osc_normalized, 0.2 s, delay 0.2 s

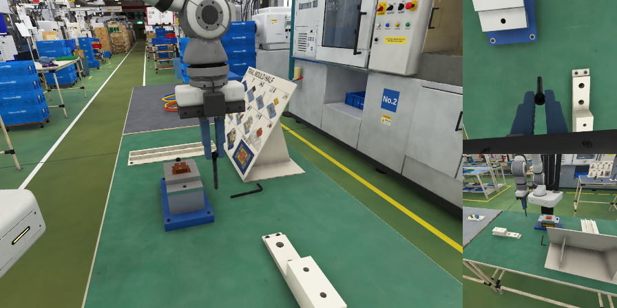R 546 167 199, 1 -1 -100, 96 28 1, 12. Base. Camera 598 -315 405, -4 91 -40, 100 2 -4

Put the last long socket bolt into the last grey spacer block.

[-0.167, 0.180, -0.070, 0.000, 0.000, 0.000, 1.00, 0.000, 0.000, 0.000]
